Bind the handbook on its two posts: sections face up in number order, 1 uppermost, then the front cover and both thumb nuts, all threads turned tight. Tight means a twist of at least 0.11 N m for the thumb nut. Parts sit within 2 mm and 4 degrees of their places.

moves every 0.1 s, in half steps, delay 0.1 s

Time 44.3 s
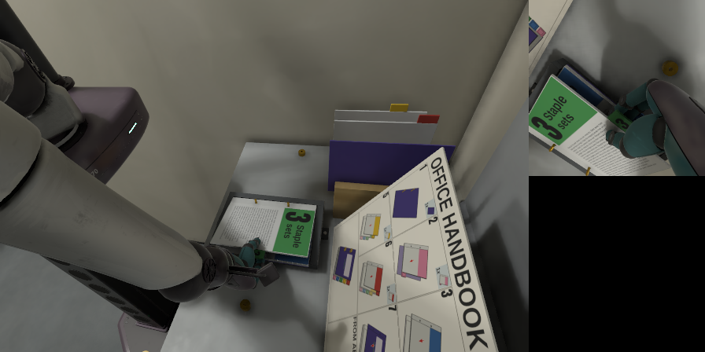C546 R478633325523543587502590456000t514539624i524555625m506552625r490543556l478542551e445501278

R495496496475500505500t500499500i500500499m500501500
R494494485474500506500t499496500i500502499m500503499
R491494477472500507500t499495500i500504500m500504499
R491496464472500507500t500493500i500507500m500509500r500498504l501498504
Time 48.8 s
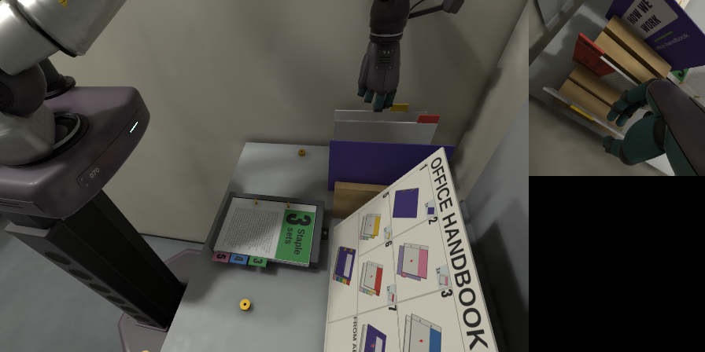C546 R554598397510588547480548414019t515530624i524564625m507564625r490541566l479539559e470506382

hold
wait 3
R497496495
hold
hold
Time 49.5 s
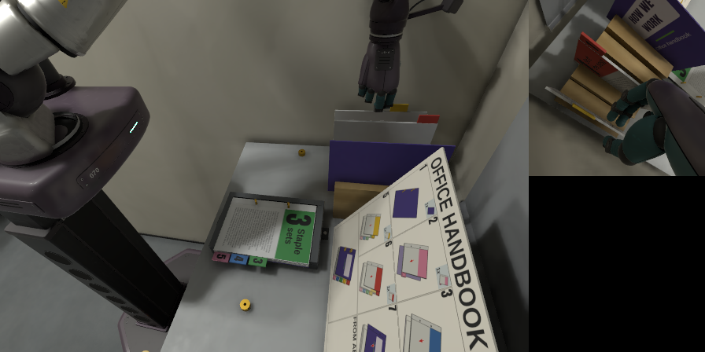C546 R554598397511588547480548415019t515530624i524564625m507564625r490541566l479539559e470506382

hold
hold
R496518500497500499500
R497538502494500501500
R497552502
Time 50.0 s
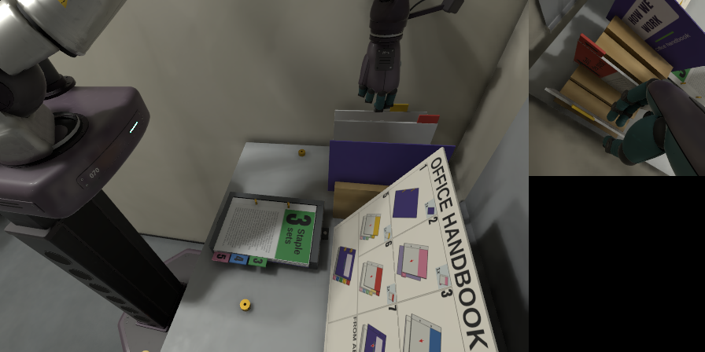C546 R554599397511588546480548414019t515530624i524564625m507564625r490541566l479539559e470508383

R498552501494500501500
R497548499
R496542498
R496530498
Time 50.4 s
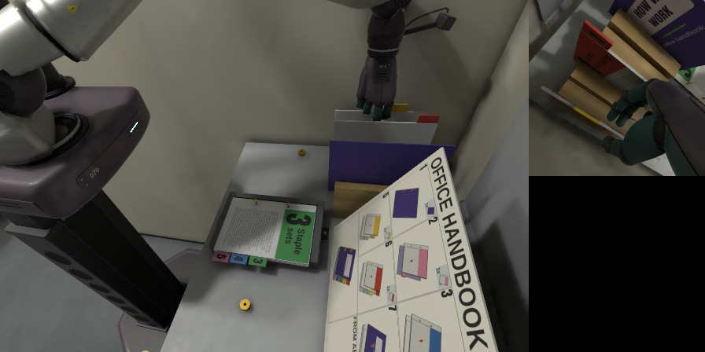C546 R554608397510590543480545413019t515530624i524564625m507564625r490541566l479539559e472514384

hold
hold
Rt500505500i500496500m500495500
hold
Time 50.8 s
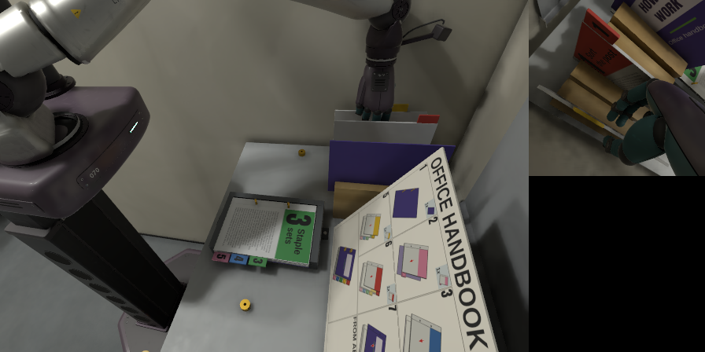C546 R554611397510590543480545413019t515530624i524564625m507564625r490541566l479539559e472515384

Rt500505500i500496500m500495500
Rt500504500i500496500m500495500
Rt500504500i500496500m500495500
Rt500504500i500495500m500495500
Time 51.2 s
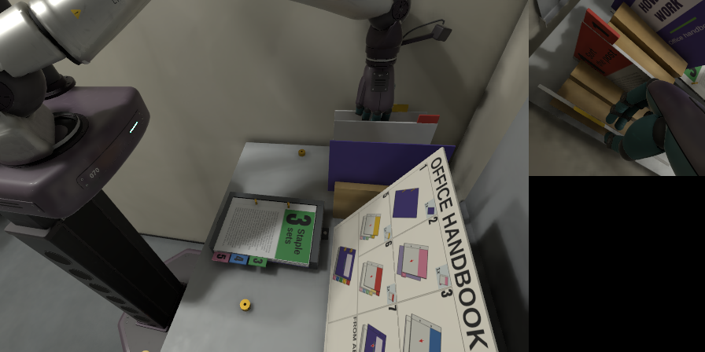C546 R554611397510590543480545413007t515536624i524558625m507557625r490541566l479539559e472515384

Rt500499500i500495500m499500500
hold
Rt501508498i499499499m500496498
Rt501515495i499497498m500494497r500500497l500500498
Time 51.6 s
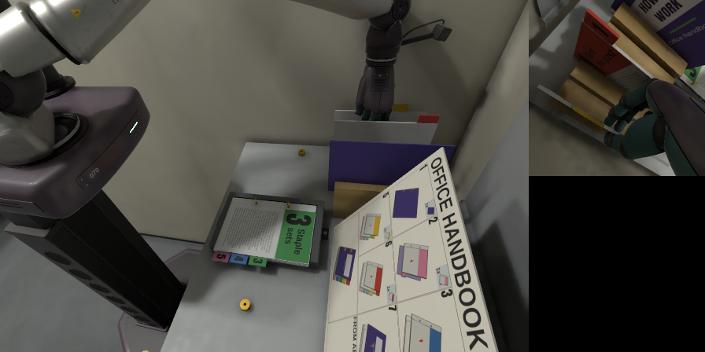C546 R554611397510590543480544413006t515534625i524554626m506556625r490541566l479539559e472515384

Rt501518494i498495497m500492497
Rt501515495r500500497l501500497
Rr500500497
Rm499492496l501501498
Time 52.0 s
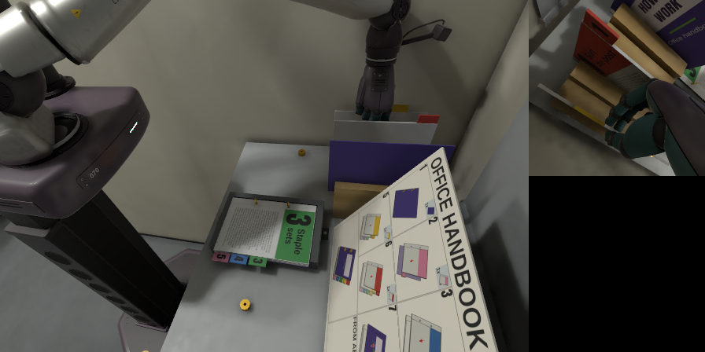C546 R554611397510590543480544413002t515538624i523555625m507555625r490540563l479540557e472515384

Rr500500497l500500498
hold
Rr500501497l500500498
hold
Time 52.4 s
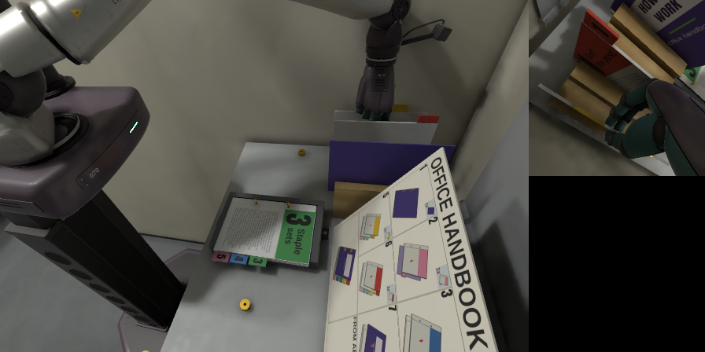C546 R554611397510590543480544412002t515538624i523555625m506555625r490540560l479540554e472515384

hold
R498498501m499491496r500501498l500501498
hold
hold
Ri500495499r499501499l500501499
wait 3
R495472496
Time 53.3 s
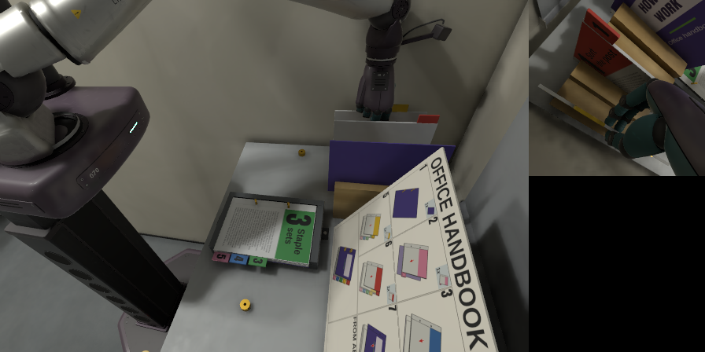C546 R554611397510590543480544412002t515538624i524554625m506555625r490543556l478542551e472515384

R493448492
R484428484
R471426478
R442426476
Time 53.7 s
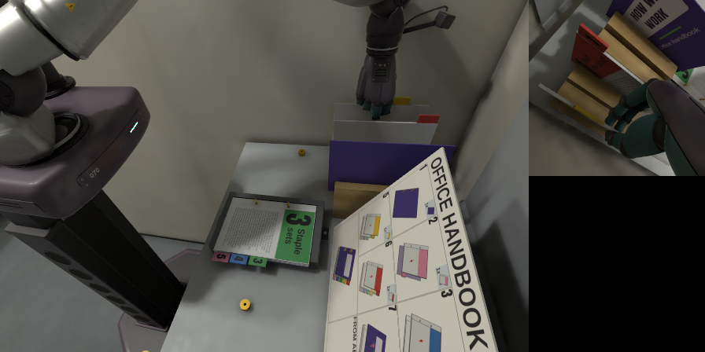C546 R553603396510590543480544413002t515538624i524555625m506555625r490543556l478542551e471511384

R413428481
R385438493
R369452505t500511496i498494497
R361468516
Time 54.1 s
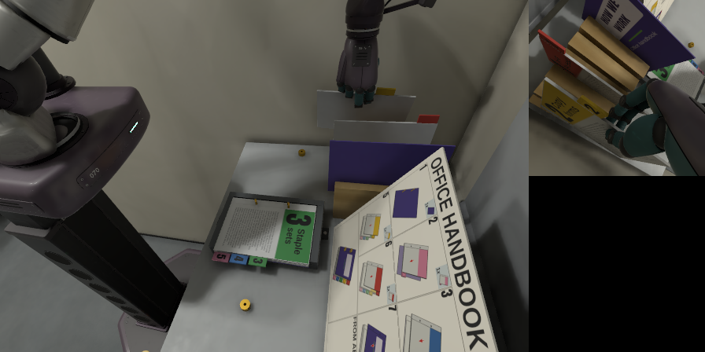C546 R539593394510589544480545413000t516540624i524555626m506554625r490543556l478542551e461494384

R358478518
R356484519501500502500
R354488516504500502500e411434503
R354492508507500505500
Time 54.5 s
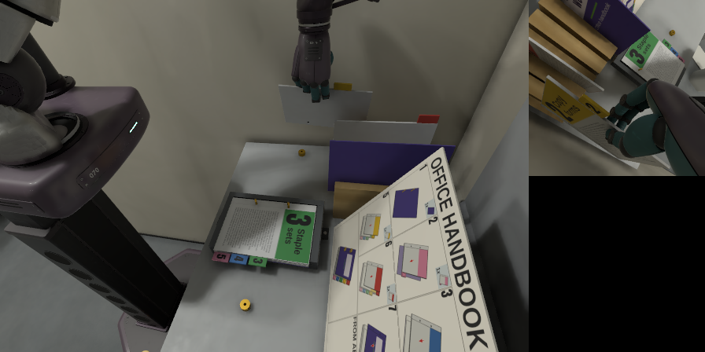C546 R514589397510589544480545413000t515540624i523555625m506554625r490543556l478542551e442476387

R358494495512500509500
R375496464521500513500
R397498430531500517500
R425504398540500516500
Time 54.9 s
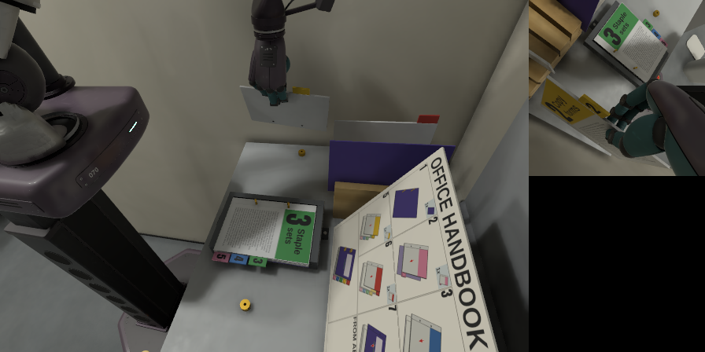C546 R495588396507586551478551417000t515540624i523555625m506554625r490543556l478542551e434468383

R446508379544500516500
R460514368547500510500
R467520364549500504500
R470530360549502497500
